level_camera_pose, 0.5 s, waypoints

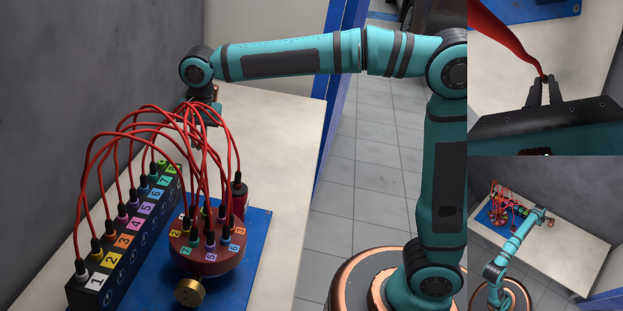R -51 606 939, 1 100 5, -99 0 14, 14. Base. Camera 704, 4 56 83, 100 -7 0
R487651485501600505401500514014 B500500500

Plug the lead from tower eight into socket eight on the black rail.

R475638465499590456400500502000
